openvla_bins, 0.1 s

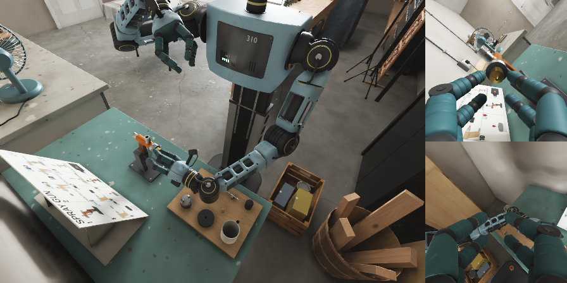R -79 -207 519, 39 92 -9, -91 39 14, 22, tips 19 -19 131, 19 19 131, -19 19 131, -19 -19 131. L -192 53 702, -82 -46 35, 34 10 94, 27, tips 18 22 131, 19 -21 131, -19 -21 131, -19 21 131. Base. Camera 1559, 4 -66 -75

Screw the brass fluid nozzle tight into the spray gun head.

128 128 128 128 128 128 49 128 128 128 128 128 128 128 128 128 128 128 128 128 128 128 128 128 128 60 128 127 128 128 129 128 128 128 128 128 128 128 128 128 128
